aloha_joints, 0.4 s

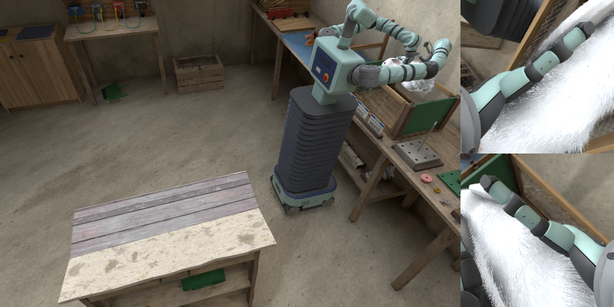R joints 92 36 -71 58 143 -109 76, 530 -70 307, -69 20 -70, 72 17 -67, 81, tips 103 3 28, 18 106 95, 2 104 101. L joints 105 28 -84 81 128 -79 -84, 504 -69 306, 68 -19 -71, 74 17 65, 81, tips 103 -3 28, 19 -107 95, 5 -113 95. Torso joints 346. Base. Camera -1009 -1359 1241, 19 68 -71, 96 -27 0
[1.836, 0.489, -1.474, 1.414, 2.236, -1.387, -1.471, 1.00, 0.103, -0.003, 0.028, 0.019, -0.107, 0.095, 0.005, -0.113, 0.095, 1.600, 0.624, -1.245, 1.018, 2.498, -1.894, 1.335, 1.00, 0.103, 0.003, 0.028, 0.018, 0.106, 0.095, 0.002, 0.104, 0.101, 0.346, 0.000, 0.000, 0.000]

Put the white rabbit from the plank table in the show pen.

[1.712, 0.437, -1.547, 1.401, 2.069, -1.238, -1.509, 0.98, 0.103, -0.003, 0.028, 0.018, -0.096, 0.101, 0.003, -0.097, 0.102, 1.448, 0.612, -1.247, 1.106, 2.307, -1.708, 1.256, 0.91, 0.103, 0.003, 0.028, 0.018, 0.093, 0.103, 0.003, 0.090, 0.105, 0.344, 0.000, 0.000, 0.000]
